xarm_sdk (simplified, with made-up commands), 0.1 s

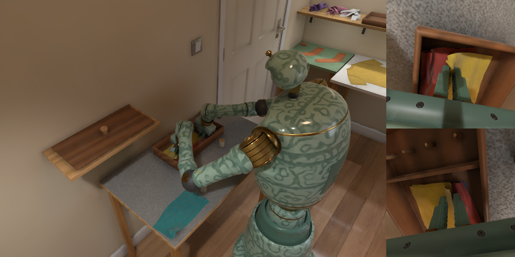R 558 -11 41, 28 0 -96, -96 0 -28, 12. L 557 177 41, 27 1 -96, 96 -1 27, 8. Base. Camera -255 926 1106, 53 -57 -63, -75 -67 -3
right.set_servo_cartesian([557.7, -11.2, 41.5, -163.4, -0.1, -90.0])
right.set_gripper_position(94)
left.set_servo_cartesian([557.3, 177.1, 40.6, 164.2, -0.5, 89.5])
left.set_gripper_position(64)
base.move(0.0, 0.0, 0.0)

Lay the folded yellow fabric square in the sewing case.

right.set_servo_cartesian([557.3, -11.3, 42.9, -164.0, -0.2, -90.0])
right.set_gripper_position(116)
left.set_servo_cartesian([557.1, 177.0, 41.8, 164.7, -0.3, 89.4])
left.set_gripper_position(180)
base.move(0.1, -0.1, 0.0)
